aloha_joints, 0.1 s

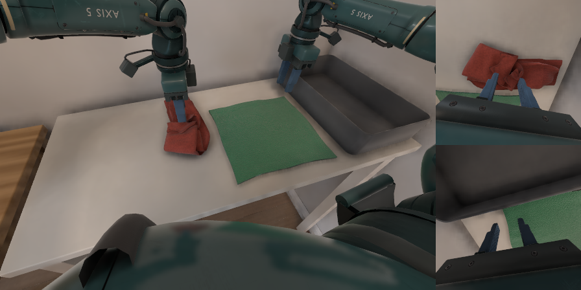R joints 101 65 -97 81 -81 91 -66, 495 -419 861, 1 8 -100, -99 13 0, 40. L joints 115 -9 -118 65 -55 73 -41, 486 -91 866, 4 -1 -100, 97 -24 4, 42. Torso joints 247. Base. Head -23 49. Camera 101 -30 1171, 60 -25 -76, -39 -92 0
[2.011, -0.160, -2.065, 1.136, -0.952, 1.275, -0.708, 0.38, 1.769, 1.127, -1.701, 1.412, -1.418, 1.595, -1.160, 0.37, 0.247, 0.000, 0.000, 0.000, -0.400, 0.861]

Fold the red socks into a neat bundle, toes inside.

[2.107, -0.064, -2.028, 1.446, -1.027, 1.159, -0.710, 0.48, 1.769, 1.127, -1.701, 1.413, -1.418, 1.595, -1.159, 0.37, 0.247, 0.000, 0.000, 0.000, -0.397, 0.860]
